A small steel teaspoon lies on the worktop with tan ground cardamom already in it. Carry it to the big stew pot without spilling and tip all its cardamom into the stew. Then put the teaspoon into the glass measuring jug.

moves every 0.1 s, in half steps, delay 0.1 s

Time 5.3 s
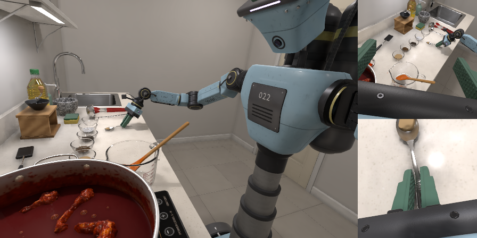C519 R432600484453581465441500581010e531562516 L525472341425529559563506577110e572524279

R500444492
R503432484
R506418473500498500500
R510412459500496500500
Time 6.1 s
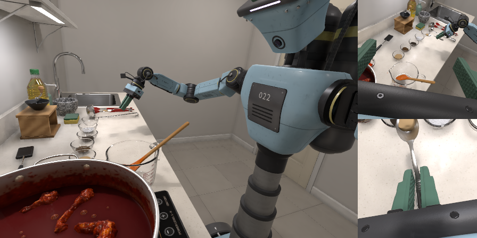C519 R436569469455581463436500577010e525552517 L525472341425529559563506577110e572524279

R524446405500486500500
R523454403498486499500
R524460401498486499500
R525466397500486500500
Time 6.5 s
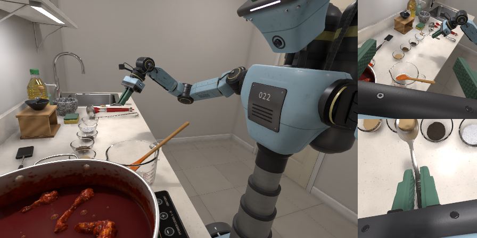C519 R441558449459581458429500571010e517552510 L525472341425529559563506577110e572524278

R527470395500486500500
R527474395500486500500
R527478395500486500500
R525480395498486501500e463504428
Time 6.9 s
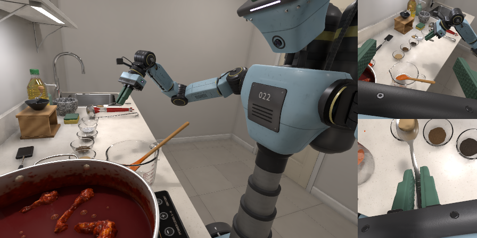C519 R447552426463581455422500563010e508552498 L525472341425530559563506577110e572524278

R527484395498488501500e467504423
R528486394500488500500
R528488394500488500500
R528490394500490500500
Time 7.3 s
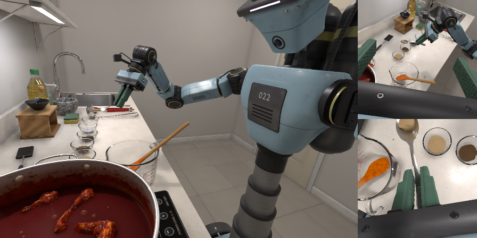C519 R453549404468581451417500555010e500552482 L525472341425530559563506577110e572524279

R527492395500490500500
R527494395500492500500
R525496395499492502500
R528496394498492501500e496492415
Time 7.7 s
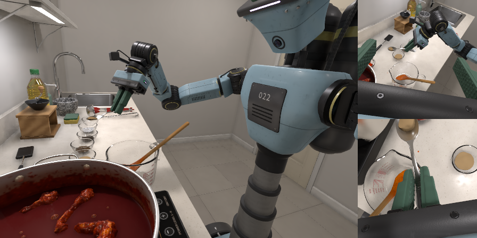C519 R459547381471581449413500550010e496550465 L525472341425530559563506577110e572524279

R528498394498494499500e499488412
R528500394500494500500e505488414
R525500395499494502500
R527500395
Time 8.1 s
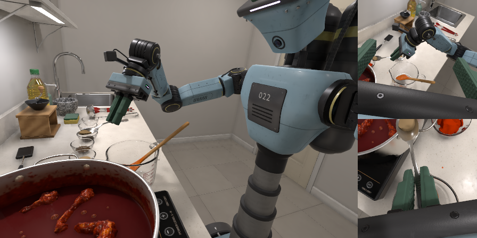C519 R464547358474581448411500545010e496547446 L525472341425530559563506577110e572524279

R527500395499498502500
R524502399499496502500
R521504408
R519504422
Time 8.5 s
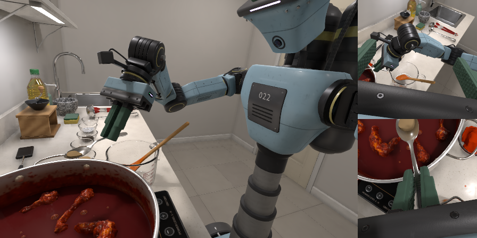C519 R470547336475581447409500542010e499542429 L525472341425529559563506577110e572524279

R515502442
R510502459
R504500480
hold
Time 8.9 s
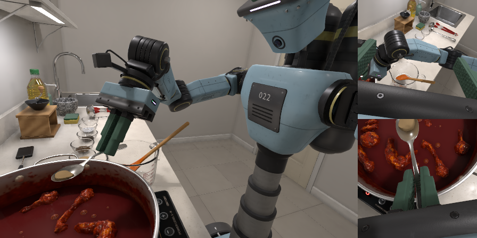C519 R473548324475581447409500542010e503538418 L525472341425529559563506577110e572524279

hold
R500500500
hold
hold
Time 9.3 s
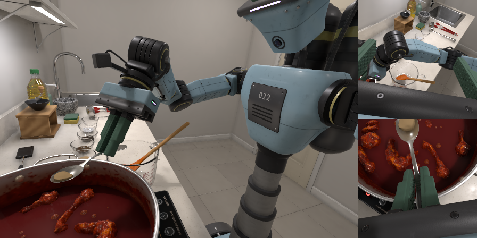C519 R473548324475581447409500543010e503537418 L525472341425529559563506577110e572524278

R500498500500502492500
R501496498500506485500
R503494497499508477500
R507492496498510470500
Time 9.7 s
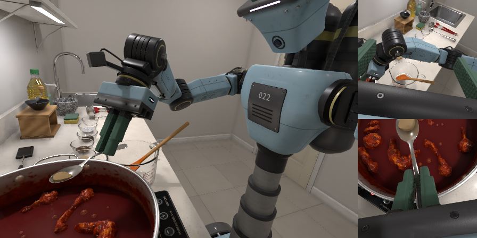C519 R473547324479582447411507545010e504536417 L525472341425529559563506577110e572524279

R505490497497512468500
R506490495498514466500
R503492497496514465500
R506490495496512465500
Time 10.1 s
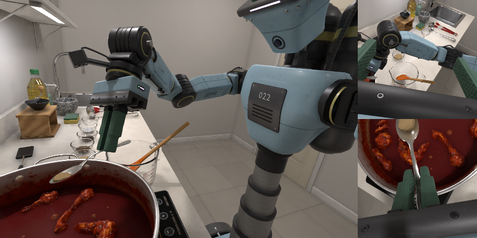C519 R474545323496585447420529552010e505532413 L525472341425529559563506577110e572524279

R503492497493512467500
R503490497493514467500
R501492498491514466500
R501492498491512466500
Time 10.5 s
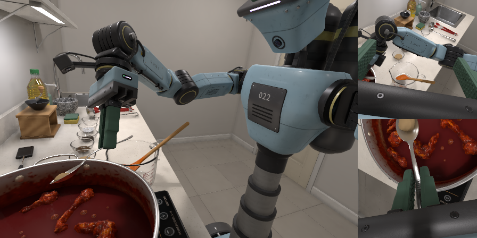C519 R475543322512581443435550558010e507528411 L525472341425529559563506577110e572524279

R501494498491512466500
R501494496491512466500
R501494496489514467500
R501494498487514467500
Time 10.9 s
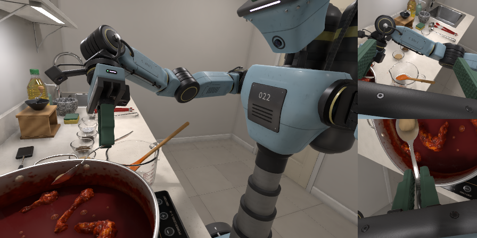C519 R475542321526572436456568559010e507526410 L525472341425529559563506577110e572524279

R498496499487512467500
R499496498487512467500
R499496498486512469500
R498496499486514469500
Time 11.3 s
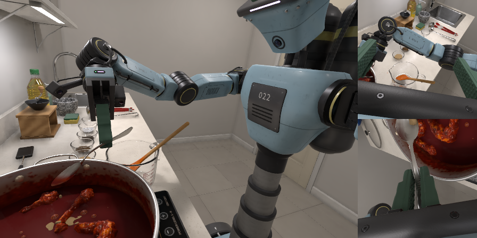C519 R475541321536558427480581555010e506529412 L525472341425529559563506577110e572524279

R498498499485514468500e503544505
R498498499483512468500
R501500498482512470500
R498500499482512470500
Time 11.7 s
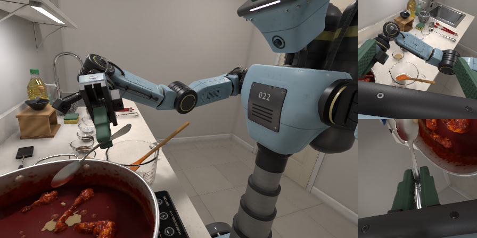C519 R474540321540540418505589545010e506537413 L525472341425529559563506577110e572524278

R498500499482512470500
R500500500483512472500
R500500500486510477500
R500500500488508484500
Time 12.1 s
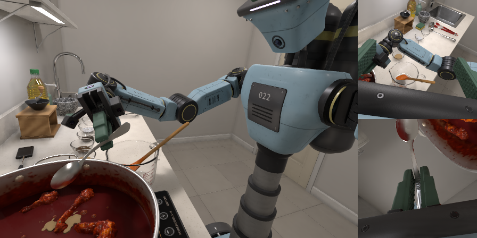C519 R474540321539521410528590533010e508548415 L525472341425529559563506577110e572524278

R500500500492504491500
hold
hold
hold
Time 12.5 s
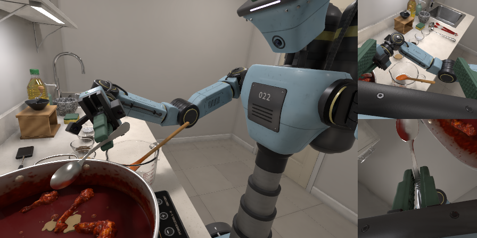C519 R474540321537514408534590528010e510552415 L525472341425529559563506577110e572524278

hold
hold
hold
hold
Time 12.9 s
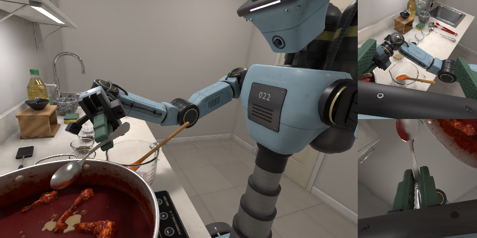C519 R474540321537514408534590528010e510552415 L525472341425529559563506577110e572524278

hold
hold
hold
hold
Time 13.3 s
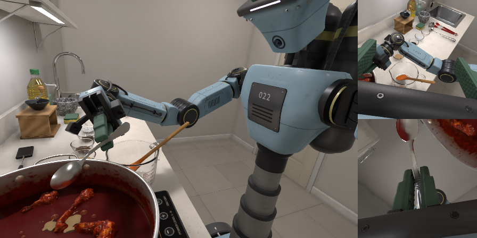C519 R474540321537514408534590528010e510552415 L525472341425529559563506577110e572524278

R500498500502500501500
R500490506507502498500
R497480516514504496500
R497470532523506492500
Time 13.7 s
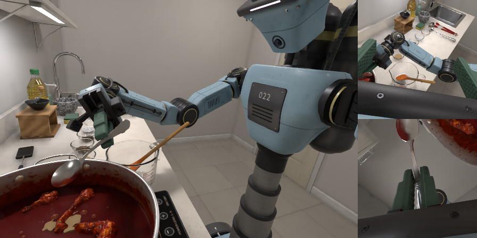C519 R474539322537517409535589531010e510552416 L525472341425529559563506577110e572524278

R495462544531506493500
R493462557534508491500
R494466563536508490500
R494476569537508488500
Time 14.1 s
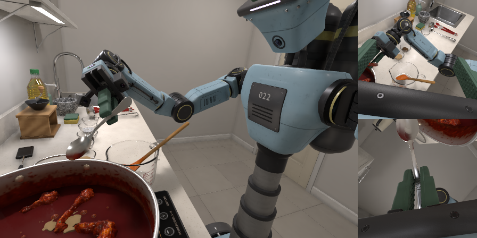C519 R473531333533536413542577548010e505549421 L525472341425529559564506577110e572524278

R495482574537508488500e478474525
R493490577536508490500
R493496579536508490500
R493504579536508490500e472470552
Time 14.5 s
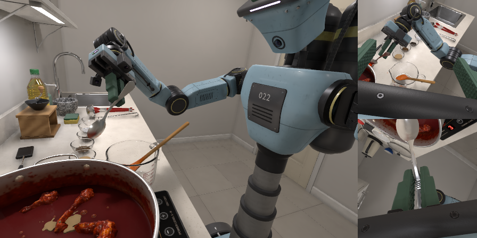C519 R471528348532556423551558564010e500544427 L525472341425529559563506577110e572524279

R493514577537508488500e470468564
R493522577537508488500e476472560
R495530572536508490500e481476555
R497538566536508490500e486480552
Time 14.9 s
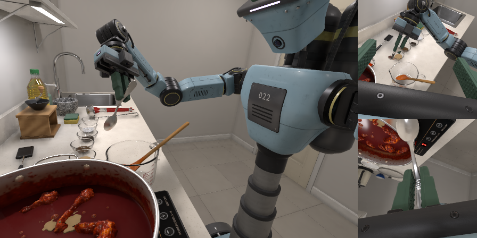C519 R470532365533572439559535573010e495538439 L525472341425529559563506577110e572524279

R496546561536508490500e488478548
R497552553534508489500e492482541
R497554543533508489500e494484527
R498548529526506491500e496484520
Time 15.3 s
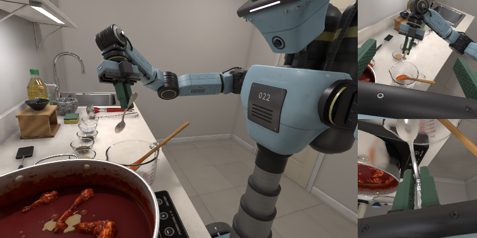C519 R470542377535584458565510575010e492533449 L525472341425529559563506577110e572524279

R499536516518504495500e498486514
R500518508e498494506
R499506502e498498499
Re499498502
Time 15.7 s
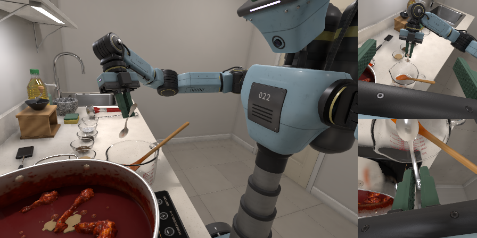C519 R470549380537587467567500574010e492531452 L525472341425529559563506577110e572524279

hold
hold
R503516497
R508538494e498508512
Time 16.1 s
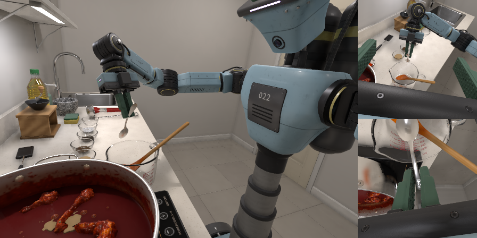C519 R469549380537587466567500574010e492531452 L525472341425529559563506577110e572524279

R508562494
R506574495
R503580497
R501576498
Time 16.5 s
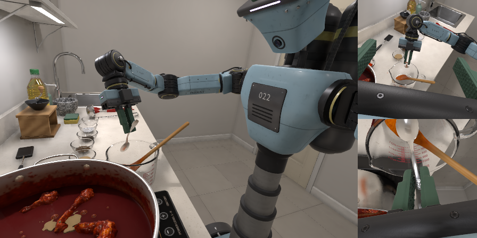C519 R471563379538586467567500574010e492536455 L525472341425529559563506577110e572524278

R500564500
R500550500
R500536500
R500526500501500502500
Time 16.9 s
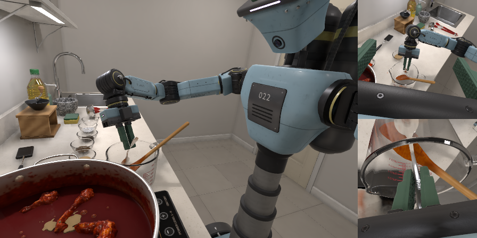C519 R471575379538586466567500574010e493542456 L525472341425530559563506577110e572524279

R499512502
hold
R500500500
hold
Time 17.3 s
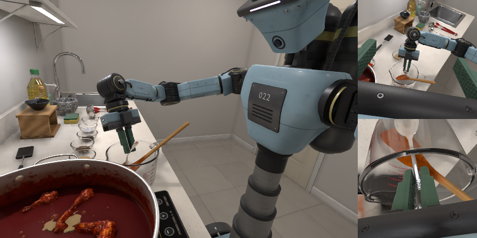C519 R471578379537587467567500574010e494544457 L525472341425529559563506577110e572524279

R500500500500500500514
R500500500500500500511
hold
hold
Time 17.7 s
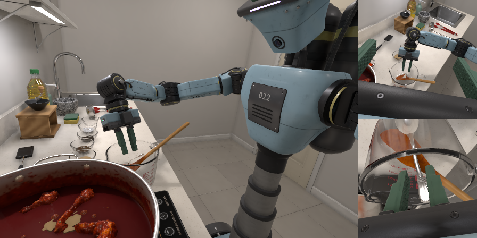C519 R471578379537587467567500574021e494544457 L525472341425529559563506577110e572524279

R500498500
R500484500
R500466500
R502442501
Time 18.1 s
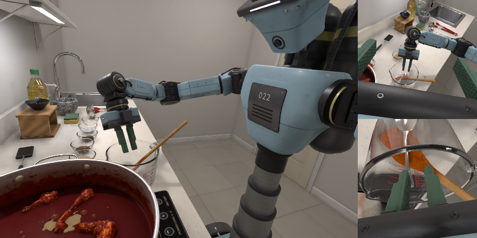C519 R471576379537587467567500574021e494543457 L525472341425529559563506577110e572524279

R502426501501502498511
R504414501
R505410504500500500540
R510408507500500500540e492442506
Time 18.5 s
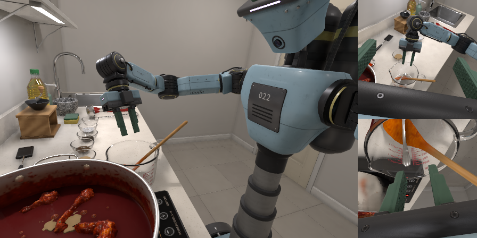C519 R472559379537587467568500574039e492536456 L525472341425529559563506577110e572524279

R516410511500500500540e493434515
R522418517498500499540e496438526 Le500498500
R527430521498500499535e500454529
R525450520e501470525
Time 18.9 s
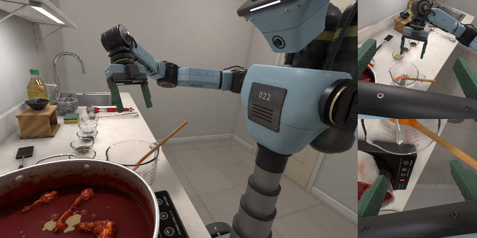C519 R476541382537587466568500574096e491523459 L525472341425529559563506577110e572524278

R521468515e501484517
R512486508e499496504
hold
hold
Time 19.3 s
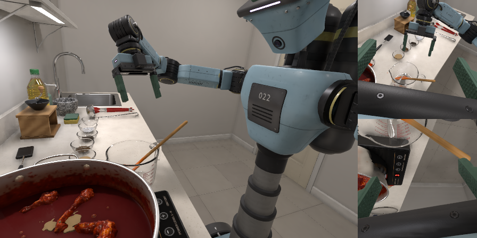C519 R479535385537587466567500574110e491520463 L525472341425529559563506577110e572524279

hold
hold
hold
hold
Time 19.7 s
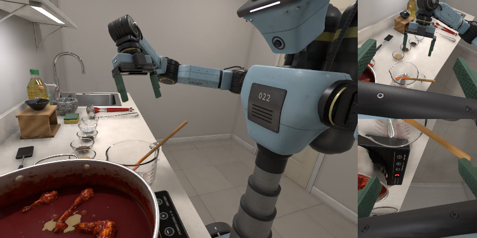C519 R479535385537587466567500574110e491520463 L525472341425529559563506577110e572524279

hold
hold
hold
hold
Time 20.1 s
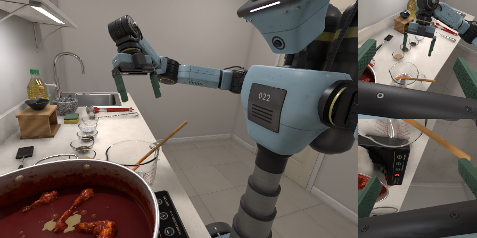C519 R479535385537587466567500574110e491520463 L525472341425529559563506577110e572524279

hold
hold
hold
hold
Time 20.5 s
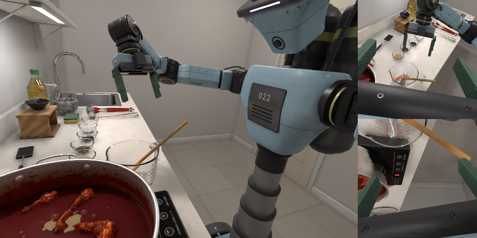C519 R479535385537587466567500574110e491520463 L525472341425529559563506577110e572524279

hold
hold
hold
hold
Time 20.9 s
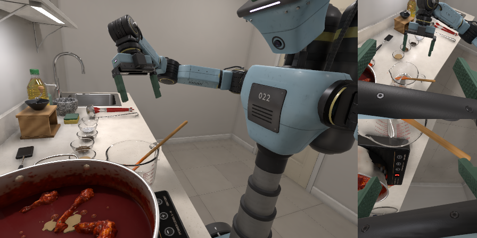C519 R479535385537587466567500574110e491520463 L525472341425529559563506577110e572524279

done
